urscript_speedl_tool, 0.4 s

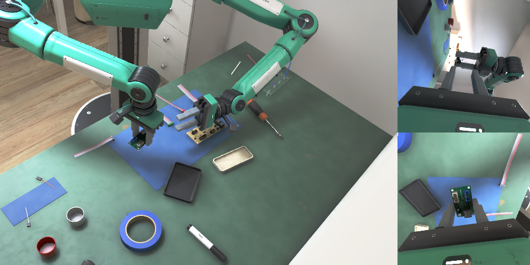R -49 836 705, 1 100 0, -84 1 55, 39. L 60 818 762, -82 0 -57, -1 -100 1, 36. Camera 947, 11 74 66, 99 -14 0

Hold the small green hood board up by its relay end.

speedl(in_tool([-0.068, -0.060, -0.029, -0.01, 0.00, 0.80]), a=5) # right
rq_move(188) # right
speedl(in_tool([0.001, 0.001, 0.062, 0.00, 0.00, 0.00]), a=5) # left
rq_move(172) # left
